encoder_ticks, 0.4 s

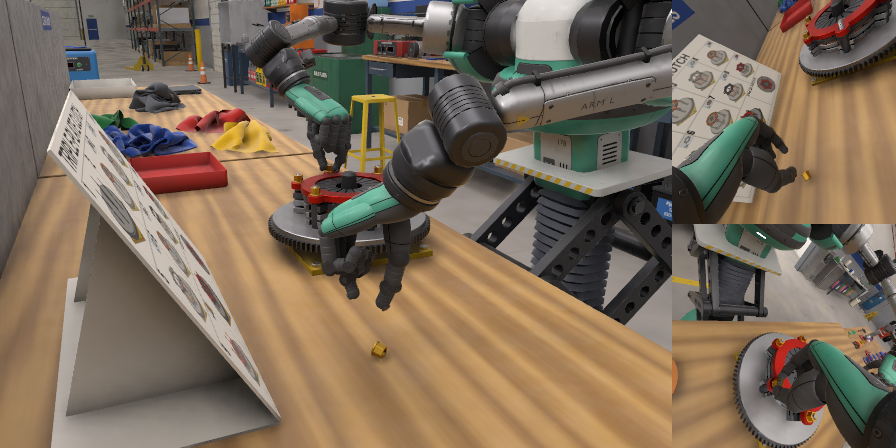R joints 106 39 -102 89 134 -79 -88, 450 -81 119, 1 2 -100, -66 75 1, 1, tips 17 35 124, 17 58 126, 6 45 63, -10 43 55, -22 42 50. L joints 102 65 -105 83 123 -53 -55, 559 311 72, 1 0 -100, -52 86 -1, 12, tips 15 -28 125, 15 -66 125, 6 -43 74, -10 -40 66, -21 -39 60. Torso joints 228. Base. Camera 796 820 342, -35 -88 -32, -93 37 -1
3251,2490,887,3066,3570,1154,1042,1,17,35,124,17,58,126,6,45,63,-10,43,55,-22,42,50,3209,2793,854,2994,3447,1447,1426,12,15,-28,125,15,-66,125,6,-43,74,-10,-40,66,-21,-39,60,228,0,0,2048

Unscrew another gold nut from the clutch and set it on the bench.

3243,2303,881,2909,3511,854,601,0,17,49,120,19,43,119,6,45,62,-11,44,55,-22,42,50,3207,2791,854,2991,3449,1448,1423,12,15,-27,124,15,-65,125,6,-43,74,-10,-41,66,-21,-39,60,229,0,0,2048
